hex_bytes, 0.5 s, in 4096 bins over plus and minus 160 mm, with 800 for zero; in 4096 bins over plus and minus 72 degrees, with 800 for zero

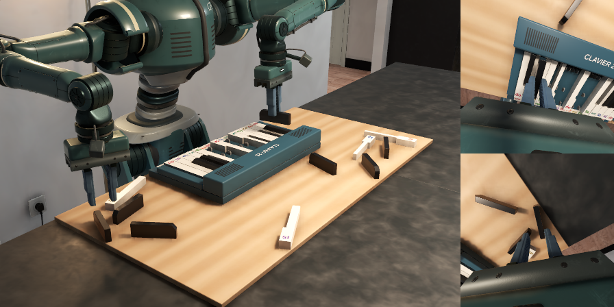R -250 502 963, 0 100 0, -89 0 -46, 30. L 110 471 1375, 5 100 -2, -57 1 -82, 11. Base. Camera 587, 0 40 92, 100 1 0

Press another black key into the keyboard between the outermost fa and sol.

82A8538AA7FC7F2813BA27D48228687F97FE857FFF800800800
